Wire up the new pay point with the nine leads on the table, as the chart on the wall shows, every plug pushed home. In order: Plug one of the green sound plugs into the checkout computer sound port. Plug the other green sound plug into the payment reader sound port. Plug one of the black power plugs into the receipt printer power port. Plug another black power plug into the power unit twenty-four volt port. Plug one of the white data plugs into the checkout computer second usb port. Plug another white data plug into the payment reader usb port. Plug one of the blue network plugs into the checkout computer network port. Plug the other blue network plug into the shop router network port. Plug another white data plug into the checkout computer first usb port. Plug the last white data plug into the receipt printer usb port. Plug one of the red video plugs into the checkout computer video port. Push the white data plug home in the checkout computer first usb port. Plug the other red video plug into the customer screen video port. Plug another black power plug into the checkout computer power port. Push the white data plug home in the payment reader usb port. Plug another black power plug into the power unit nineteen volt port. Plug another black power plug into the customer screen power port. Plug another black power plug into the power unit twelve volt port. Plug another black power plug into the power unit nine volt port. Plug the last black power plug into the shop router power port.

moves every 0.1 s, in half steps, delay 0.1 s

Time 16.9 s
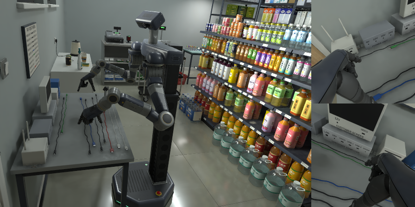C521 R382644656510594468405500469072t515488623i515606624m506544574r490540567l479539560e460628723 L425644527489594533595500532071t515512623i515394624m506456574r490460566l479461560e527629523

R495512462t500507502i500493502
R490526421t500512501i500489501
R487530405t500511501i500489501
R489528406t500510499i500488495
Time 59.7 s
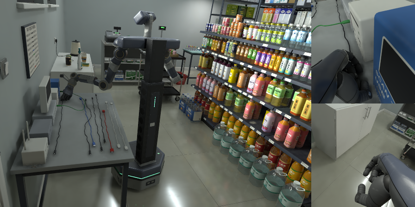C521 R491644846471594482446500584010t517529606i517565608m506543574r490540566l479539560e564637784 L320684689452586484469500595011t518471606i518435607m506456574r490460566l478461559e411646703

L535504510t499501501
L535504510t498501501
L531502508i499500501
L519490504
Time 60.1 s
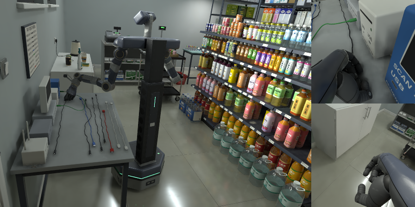C521 R491644846471594482446500584010t517529606i517565608m506543574r490540566l479539560e564637784 L327684692452586484469500595011t518472606i518434607m506456574r490460566l478461559e417648703

L506476499i499500501
L500456500
L503450500i500500499
L503466500t501500500
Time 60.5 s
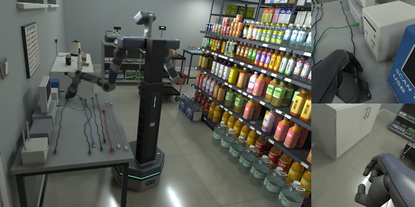C521 R491644846471594482446500584010t517529606i517565608m506543574r490540566l479539560e564637784 L327677692453587484469500595012t517472607i517434608m506456574r490460566l478461559e416648703

hold
hold
L501500498
L504498501
L520488507500504500500
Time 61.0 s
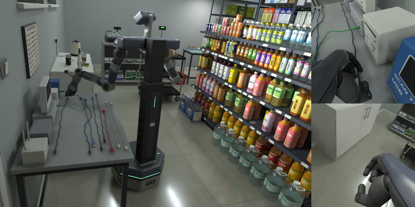C521 R491644846471594482446500584010t517529606i517565608m506543574r490540566l479539560e564637784 L327675692453587484469500595012t517472607i517434607m506456574r490460566l478461559e416647703

L534478515498508499500
L535478523498518499500
L527482527498528499500
L522484528498532499500
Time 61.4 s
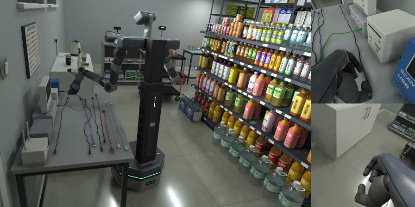C521 R491644846471594482446500584010t517529606i517565608m506543574r490540566l479539560e564637784 L334671696452587488479501598012t517472607i517434607m506456574r490460566l478461559e424649703

L521486530498534499500
L521488530497536498500
L519488528496536499500
L519486528497536500500
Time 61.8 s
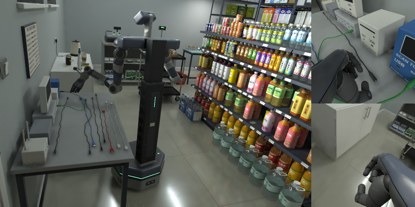C521 R491644846471594482446500584010t517529606i517565608m506543574r490540566l479539560e564637784 L338668703452587499505504600012t517472607i517434607m506456574r490460566l478461559e434651703

L518486530498534499500
L518488530498532499500
L518488530498534499500
L521488530498534499500
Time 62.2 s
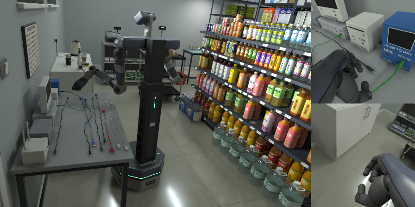C521 R491644846471594482446500584010t517529606i517565608m506543574r490540566l479539560e564637784 L342666711454588510531505595012t517472607i517434607m506456574r490460566l478461559e443650703

L521488530498532499500
L518490530498534499500
L518488530498536499500
L518488530498536499500
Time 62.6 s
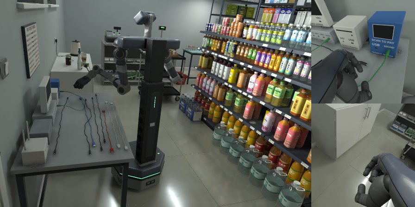C521 R491644846471594482446500584010t517529606i517565608m506543574r490540566l479539560e564637784 L346663718459589520554506584012t517472607i517434607m506456574r490460566l478461559e451649703

L516488529498536499500
L516490529498536499500e527494507
L518488530498536499500
L518488530497536500500
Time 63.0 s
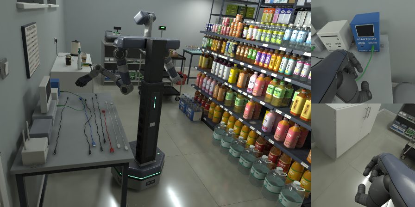C521 R491644846471594482446500584010t517529606i517565608m506543574r490540566l479539560e564637784 L350661726466590529575507566012t517472607i517434607m506456574r490460566l478461559e457648704

L517488532496538499500
L517488532497538498500
L517488532498538499500
L518488530498538499500
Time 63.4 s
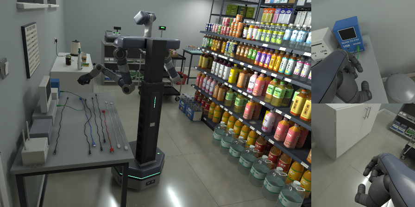C521 R491644846471594482446500584010t517529606i517565608m506543574r490540566l479539560e564637784 L354658733476591535591508541012t517472607i517434607m506456574r490460566l478461559e458648704

L518488530498538499500
L515488531498538499500
L515488531497538498500
L517488532497538498500
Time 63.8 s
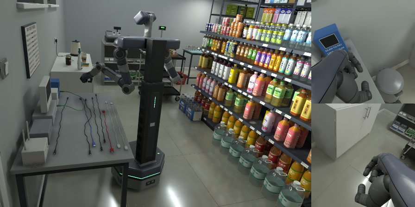C521 R491644846471594482446500584010t517529606i517565608m506543574r490540566l479539560e564637784 L359655741488592538599507514012t517472607i517434607m506456574r490460566l478461559e456648704

L518488533498536499500
L517488532498536499500
L517488532497536498500
L517488532497534498500
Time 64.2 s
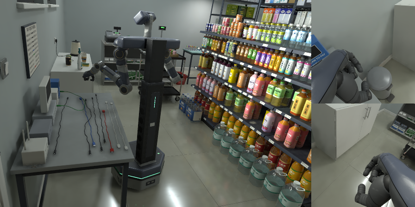C521 R491644846471594482446500584010t517529606i517565608m506543574r490540566l479539560e564637784 L363653748500593538599506486012t517472607i517434607m506456574r490460566l478461559e450650704

L517488532500534497500
L517488532500534497500
L517488532498532499500
L517488534498532499500
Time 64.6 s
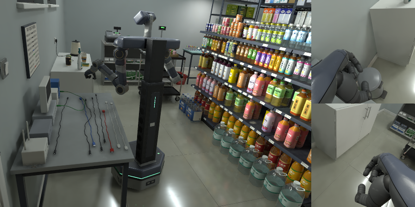C521 R491644846471594482446500584010t517529606i517565608m506543574r490540566l479539560e564637784 L367650755511593535592504461012t517472607i517434607m506456574r490460566l478461559e442651704

L517488534497534498500
L517488532497536498500
L517488532498536499500
L518486533498536499500
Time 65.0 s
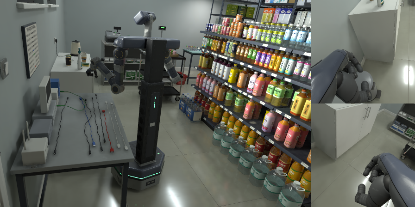C521 R491644846471594482446500584010t517529606i517565608m506543574r490540566l479539560e564637784 L371648763520594528578502438012t517472607i517434607m506456574r490460566l478461559e432650705

L518486533498536499500
L517488534498534499500
L517488532497532498500
L512492518500520497500e466492500
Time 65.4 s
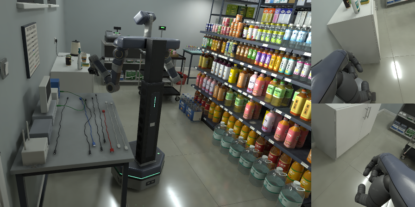C521 R491644846471594482446500584010t517529606i517565608m506543574r490540566l479539560e564637784 L375645771527594520559500419012t517472607i517434607m506456574r490460566l478461559e421649706

hold
hold
L501498498500500500500
hold
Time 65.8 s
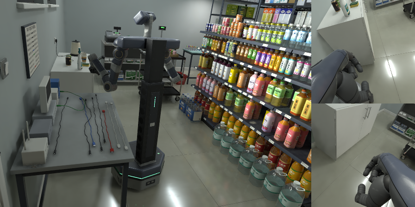C521 R491644846471594482446500584010t517529606i517565608m506543574r490540566l479539560e564637784 L376645772529594519554500416012t518472607i517434607m506456574r490460566l478461559e419648706

B500500501
L500500497 B499501508
B497502520
B495502534
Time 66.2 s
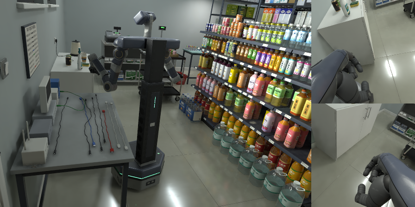C521 R489644846471594481445500583010t517529606i517565608m506543574r490540566l479539560e562637785 L375645770529594519556499417012t518472607i517434607m506456574r490460566l478461559e419648703

B493503547
B492504558
B491505566
B490505571
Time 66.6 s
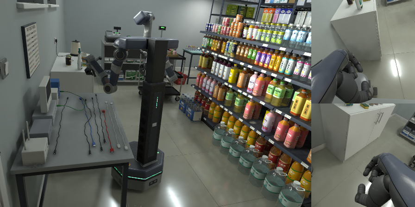C521 R470644840474594477433500574010t517529606i517565608m506543574r490540566l479539560e550637792 L369645748526594523568499426012t518472607i517434607m506456574r490460566l478461559e423648687

B490504572
B490504570
B491504566
B492504558
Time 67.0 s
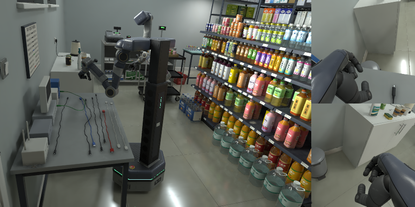C521 R444644828480594472418500558010t517529606i517565608m506543574r490540566l479539560e534637798 L366645715520594528582499443012t518472607i517434607m506456574r490460566l478461559e432648669

B494503548
B495503535
B497502521
hold
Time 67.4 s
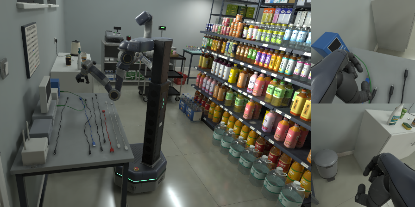C521 R430644817484594470412500547010t517529606i517565608m506543574r490540566l479539560e524637799 L367645696517594531589499454012t518472607i517434607m506456574r490460566l478461559e438648659

hold
hold
hold
hold
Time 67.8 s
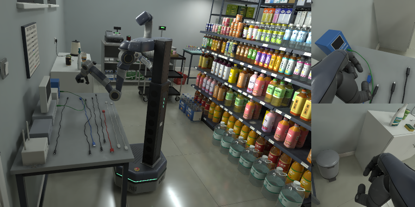C521 R430644817484594470411500546010t517529606i517565608m506543574r490540566l479539560e524637799 L367645695516594531589499455012t518472607i517434607m506456574r490460566l478461559e438648659

L476522492500484500500
L448546487500470500500
L438556487502464501500
L438556487502462501500
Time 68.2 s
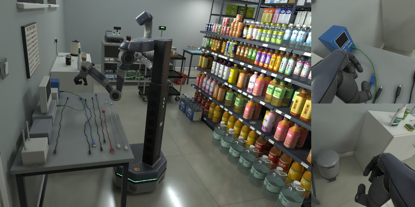C521 R430644817484594470411500546010t517529606i517565608m506543574r490540566l479539560e524637799 L360651694512594533595499468012t518472607i517434607m506456574r490460566l478461559e440649661

L441556487502462501500
L439554486500462503500
L438554487500462503500
L438556487500462503500
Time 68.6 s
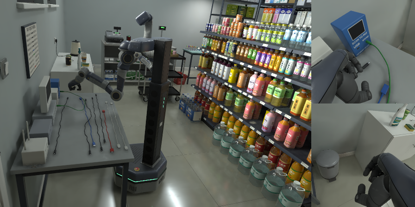C521 R430644817484594470411500546010t517529606i517565608m506543574r490540566l479539560e524637799 L346664691502593536600499495012t518472607i517434607m506456574r490460566l478461559e440649662

L438556487499462502500
L442550488499466502500
L464530491500478503500
hold
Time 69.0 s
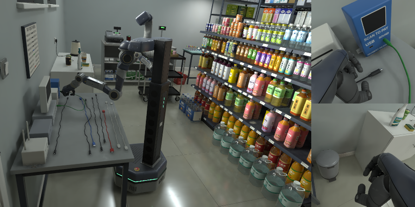C521 R430644817484594470411500546010t517529606i517565608m506543574r490540566l479539560e524637799 L333675689494594535598499520012t518472607i517434607m506456574r490460566l478461559e437648662

hold
hold
L494516518500498500500
L488534538500496500500
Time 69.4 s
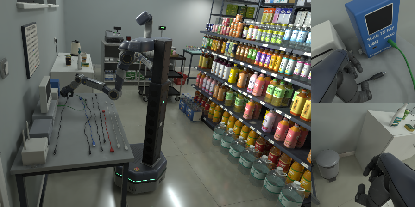C521 R430644817484594470411500546010t517529606i517565608m506543574r490540566l479539560e524637799 L332676689492593535597500522012t518472607i517434607m506456574r490460566l478461559e437648663

L488540533
L494536518500498500500
L500530507
L502522501
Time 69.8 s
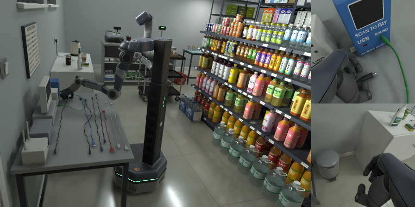C521 R430644817484594470411500546010t517529606i517565608m506543574r490540566l479539560e524637799 L330684695492593535597500524012t518472607i517434607m506456574r490460566l478461559e435648664

L504516498
Lt499495501i500504501
hold
Lt499496501i500504501
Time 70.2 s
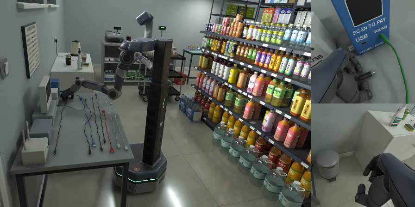C521 R430644817484594470411500546010t517529606i517565608m506543574r490540566l479539560e524637799 L330685695491593535597501524009t518470606i518436607m506456574r490460566l478461559e435648664

Li501505501
hold
Lt499498501i500505501
Lt499497501i500505501
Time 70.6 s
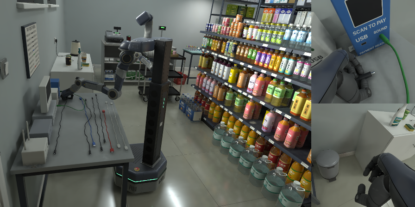C521 R430644817484594470411500546010t517529606i517565608m506543574r490540566l479539560e524637799 L329685695490593535597501524004t519468606i519441608m506456574r490460566l478461559e435648664

Li500505500
Lt499498499i500503498
Lt500491495i502509494m500500497r500499498l501499498
Lt501484491i503515490r500500497
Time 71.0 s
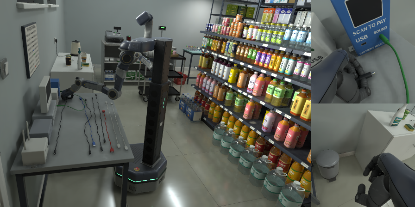C521 R430644817484594470411500546010t517529606i517565608m506543574r490540566l479539560e524637799 L329685696490593535597501524001t518466606i519444607m506456574r490460566l478461559e435648664

Lt501483491i503516490m500500497l501499497
L504508498t501482491i503517491m500500497r500500497
L504500498m500500497r500500497l500500498
L504488498i503517490m500500497r500500497l500500498
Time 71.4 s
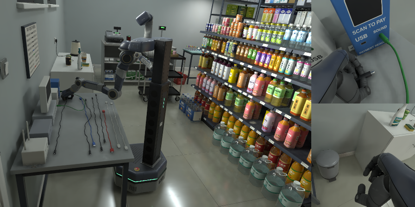C521 R430644817484594470411500546010t517529606i517565608m506543574r490540566l479539560e524637799 L330685696491593535597501524000t519465605i519444607m506456570r490460562l479460556e435648664

L502470497m500500497r500500497l500500498
L501452498t502486492i503513491m500500497l500499498
L501440498t501490495i502509495m500500497r500499497l500499498
L501450498t501493496i502507496m500500497l500499498
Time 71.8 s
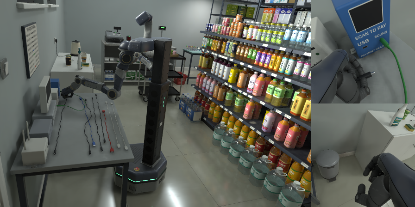C521 R430644817484594470411500546010t517529606i517565608m506543574r490540566l479539560e524637799 L330678695491593535597500524000t518465606i519445607m507456566r490460559l479460553e434648664

L501476498m500500497r500499498l500499498
Lt501492496m500499498
hold
Lr499499499
